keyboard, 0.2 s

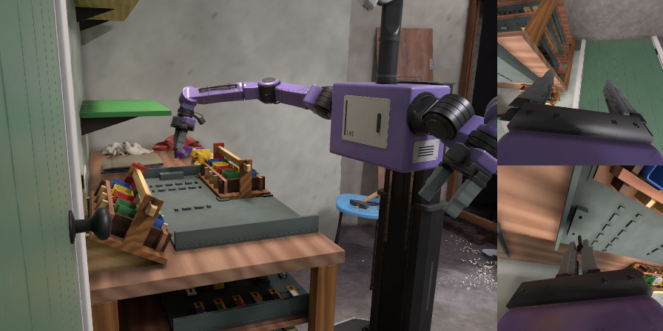R -292 321 1733, -22 94 -26, 78 1 -63, 13. L 387 260 820, -57 82 -3, 6 0 -100, 94. Base. Camera 470, 0 23 97, 100 -1 0

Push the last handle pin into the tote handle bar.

R> d21 r15 w10 q8 x6
